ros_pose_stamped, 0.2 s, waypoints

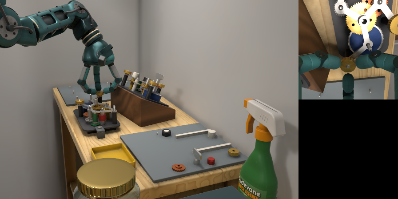R 314 276 67, 0 0 -100, -97 26 0, 26, tips 0 -21 137, 18 11 137, -18 10 137. Base. Camera 458 -701 379, 1 95 -32, 100 -1 1
pose: {position: {x: 0.3138, y: 0.2760, z: 0.0667}, orientation: {x: 0.608, y: -0.794, z: 0.000, w: 0.000}}
gripper: {position: 0.0259}
thumb: {thumb_x: 0.0000, thumb_y: -0.0214, thumb_z: 0.1370}
index: {index_x: 0.0185, index_y: 0.0107, index_z: 0.1374}
middle: {middle_x: -0.0182, middle_y: 0.0105, middle_z: 0.1373}
base: {forward: 0.0000, left: 0.0000, turn_left: 0.000}

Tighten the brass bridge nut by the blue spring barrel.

pose: {position: {x: 0.3141, y: 0.2762, z: 0.0665}, orientation: {x: 0.622, y: -0.783, z: 0.000, w: -0.001}}
gripper: {position: 0.0273}
thumb: {thumb_x: 0.0000, thumb_y: -0.0216, thumb_z: 0.1370}
index: {index_x: 0.0191, index_y: 0.0104, index_z: 0.1364}
middle: {middle_x: -0.0190, middle_y: 0.0112, middle_z: 0.1372}
